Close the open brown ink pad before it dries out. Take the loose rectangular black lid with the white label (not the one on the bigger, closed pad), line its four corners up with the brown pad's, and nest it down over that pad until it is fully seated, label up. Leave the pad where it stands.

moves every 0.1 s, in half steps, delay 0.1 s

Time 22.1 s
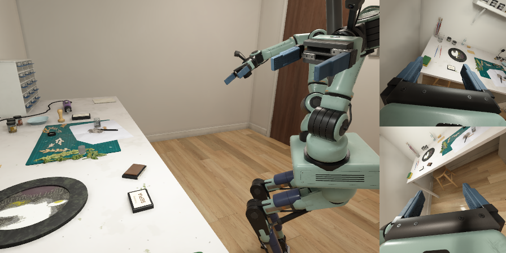C518 R553529539434544439454541579094e660481554 L548505366414533461455489589094e641477450

hold
L489508501501500498500
L474522503501500496500
L448546505502502492500
L423570506502502488500
L403588508503504484500
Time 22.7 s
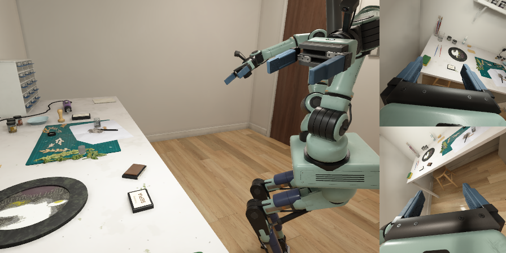C518 R553529539434544439454541579094e660481554 L545507366414534461455490589094e640477449

L391598509503502482500
L386602511503504482500
L384604511503502482500
L386604511503504482500
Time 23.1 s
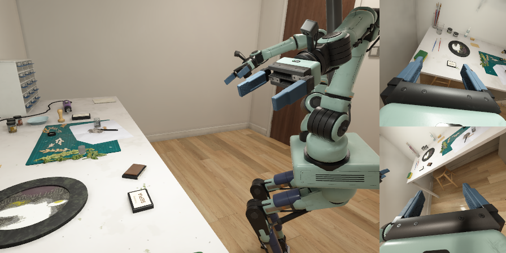C518 R553529539434544439454541579094e660481554 L530521367417542463456492589094e630475438

L386604511503502482500
L386604511503504482500
L384604511503502482500
L388602510503504482500
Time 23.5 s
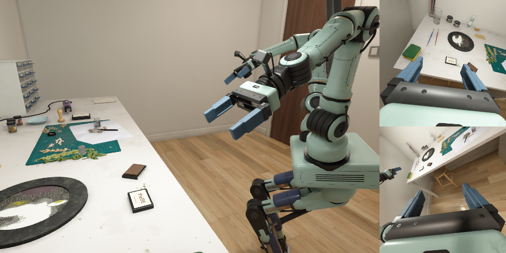C518 R553529539434544439454541579094e660481554 L512538369421551466457494590094e615477427

L392596511503502482500
L401588510503502484500
L412576507502502486500
Re500500500 L423566506502502488500e412542488
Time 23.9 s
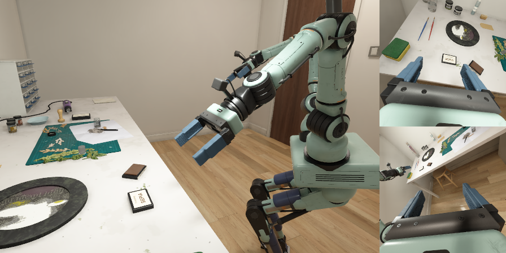C518 R553529539434544439454541579094e660481554 L495554370426558468458497591094e596483421

L429558506504502489500e421544497
L429560506502502488500e421556505
L425560506502502486500e412560513
L427558505502502488500e416556514
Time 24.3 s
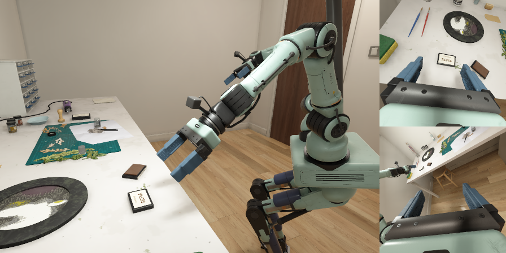C518 R553529539434544439454541579094e659480555 L484564371429563470459498591094e583489419

L444550506501500490500e433546513
L465530504e460530509
L482514503501500498500e480516504
L494506500
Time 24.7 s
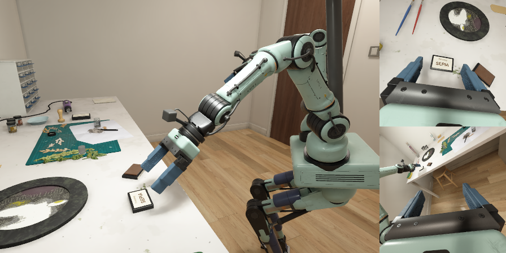C518 R553529539434544439454541579094e660481554 L474572372433568470460500592094e572497421

hold
hold
L500500500
L494506498
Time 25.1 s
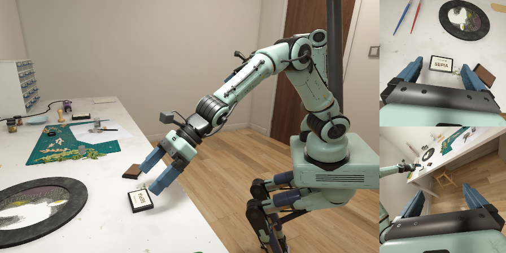C518 R553529539434544439454541579094e660481554 L473572372433568471460500592094e571498421

L483522493
L474538488
L467552484
L469552484
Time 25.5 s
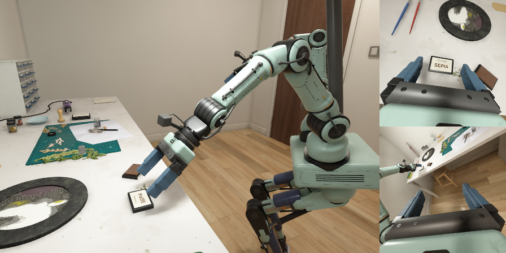C518 R553529539434544439454541579094e660481554 L471575371433568471460500592094e569500421

L476544489
L483530493
hold
hold
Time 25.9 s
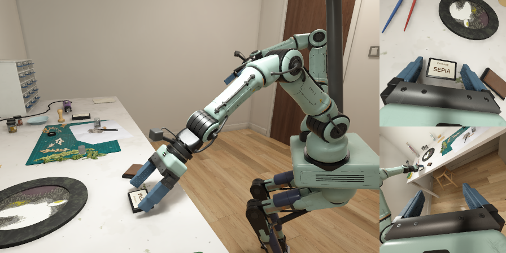C518 R553529539434544439454541579094e660481554 L467582369433568471460500592094e564506418

hold
hold
L500500500500500500460
L500500500500500500460
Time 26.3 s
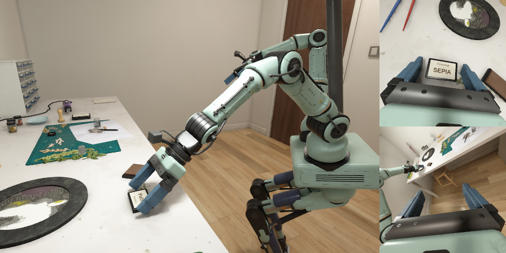C518 R553529539434544439454541579094e660481554 L467583369433568471460500592094e564507418

L500500500500500500460
L500500500500500500490
L500500500500500500490
L500500500500500500490
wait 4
L500482508500502500500
L497462518500508500500
L494440540500518500500
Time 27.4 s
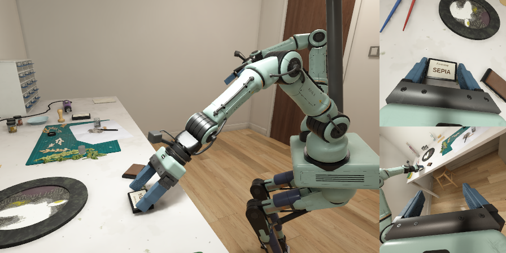C518 R553529539434544439454541579094e660481554 L467583369433568471460500592074e564507418

L495432559501530498500
L493442577500540500500
L493462586500546500500
L491482591500548500500
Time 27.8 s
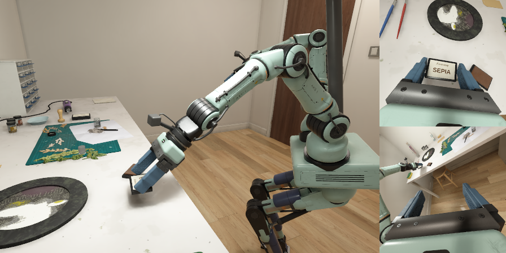C518 R553529539434544439454541579094e660481554 L466573377430568479472500596074e568502419

L491496591500548500500
L493506592500546500500
L494514588502544501500
L495518578502538501500
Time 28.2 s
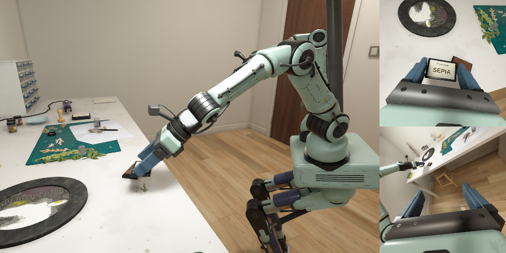C518 R553529539434544439454541579094e660481554 L464572391427568498497500600074e571500416

L495520565502532501500
L497516549500524500500
L498512535500518500500
L500508521
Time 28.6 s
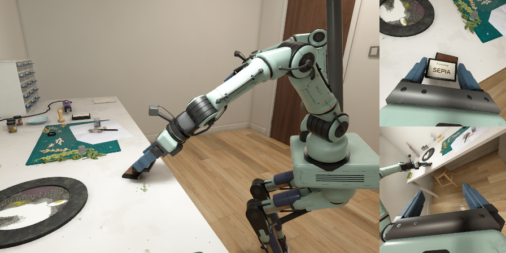C518 R553529539434544439454541579094e660481554 L464574402428568512516500599074e571501415

hold
hold
hold
hold
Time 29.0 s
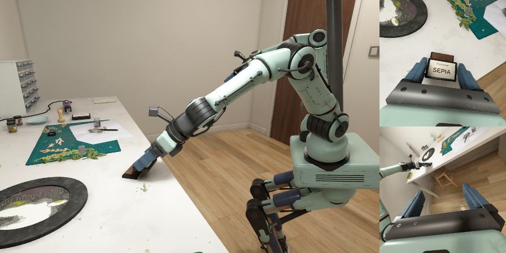C518 R553529539434544439454541579094e660481554 L464575404428568515520500598074e570502414

L485500502
L472500504
L460504509
L458508508
L464512508
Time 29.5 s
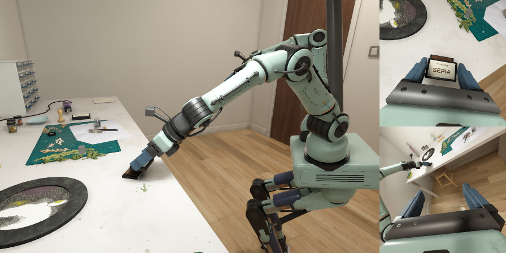C518 R553529539434544439454541579094e660481554 L461575405428568515520499598074e568504415

L472514504
L482516503
L491516501
L496516499
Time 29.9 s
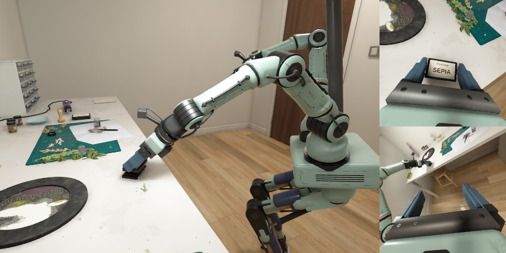C518 R553529539434544439454541579094e660481554 L456578406428568515520500598074e564508416

L500516500
L500520500
L500522500
L500524500
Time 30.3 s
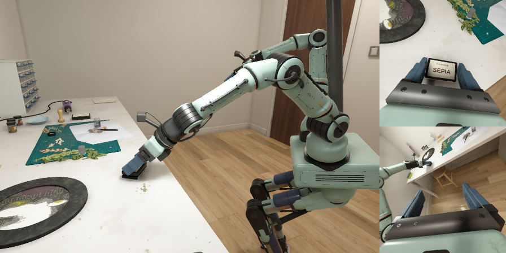C518 R553529539434544439454541579094e660481554 L455580406428568515520500598074e563509415

L502528501
L502530501
L502528501
L502520501
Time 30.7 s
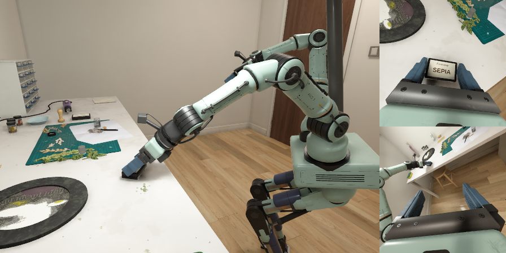C518 R553529539434544439454541579094e660481554 L455581406427567515520500598074e563510415

L502510501
L502508501
hold
hold
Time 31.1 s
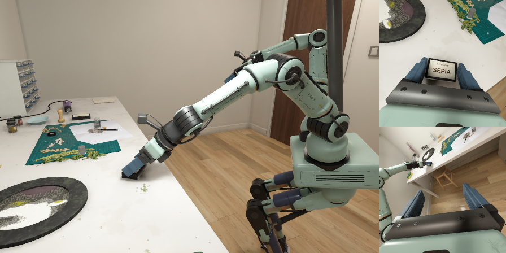C518 R553529539434544439454541579094e660481554 L455581406427567515520500598074e563510415

hold
L502508501499502498520
hold
hold
